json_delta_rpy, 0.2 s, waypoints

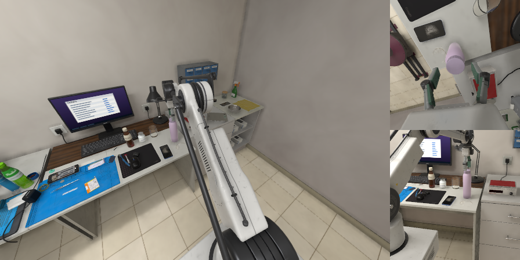R 900 -182 252, 2 0 -100, 98 -18 2, 80. Camera 53 152 800, 66 -44 -61, -55 -84 0

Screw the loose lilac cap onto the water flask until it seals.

{"arm": {"position": {"x": -39.7, "y": 8.3, "z": 44.5}, "rotation": {"roll": -3.0, "pitch": -14.7, "yaw": 0.4}}}
